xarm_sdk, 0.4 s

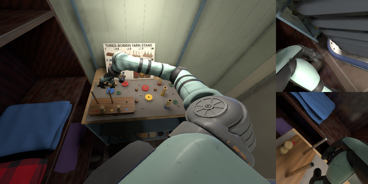R 487 -131 1002, 0 0 -100, 52 85 0, 13, tips 14 21 90, 14 57 92, 6 36 61. L 39 247 466, -25 13 -96, -85 44 28, 81, tips 13 10 103, 18 -89 104, 3 -90 105. Base. Head -36 48. Camera 86 -46 1434, 50 -39 -77, -58 -81 4
right.set_servo_cartesian([486.9, -131.1, 1001.7, -179.9, 0.1, 148.4])
right.set_gripper_position(142)
right.move_thumb(14.3, 20.7, 90.4)
right.move_index(14.5, 57.2, 92.0)
right.move_middle(5.7, 36.4, 60.6)
left.set_servo_cartesian([39.4, 246.6, 466.4, 163.5, -0.1, -117.5])
left.set_gripper_position(850)
left.move_thumb(12.7, 10.4, 103.3)
left.move_index(17.8, -89.0, 104.3)
left.move_middle(3.4, -89.5, 105.2)
base.move(0.0, 0.0, 0.0)
head.move(-35.6, 47.9)

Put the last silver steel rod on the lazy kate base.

right.set_servo_cartesian([558.8, -181.7, 1008.5, -180.0, -0.1, 136.9])
right.move_thumb(14.3, 20.1, 90.9)
right.move_index(14.5, 57.3, 91.9)
right.move_middle(5.7, 36.6, 61.0)
left.set_servo_cartesian([39.3, 246.7, 466.6, 163.5, -0.1, -117.5])
left.move_thumb(12.7, 10.3, 103.3)
base.move(-0.2, -0.1, 0.0)
